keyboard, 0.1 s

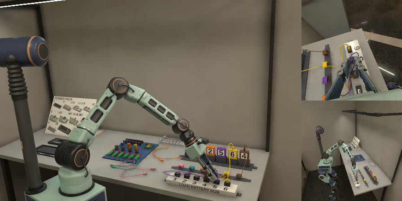R 257 724 1279, 51 82 -26, -46 1 -89, 18. Base. Camera 1644, -2 26 97, 100 6 0

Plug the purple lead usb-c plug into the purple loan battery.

> r1
